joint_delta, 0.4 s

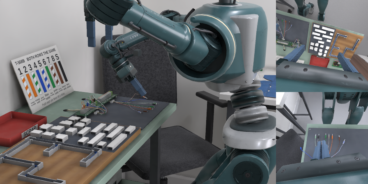R joints 85 35 -102 92 -64 100 -137, 352 -166 857, -63 -6 -78, -21 97 9, 3. L joints 132 50 -98 113 -56 102 -116, 354 200 1126, 0 0 -100, 0 100 0, 110. Torso joints 348. Base. Camera -212 1418 1376, 33 -90 -29, -94 -35 1

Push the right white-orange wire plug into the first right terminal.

R552519511573401457471497 B500500500
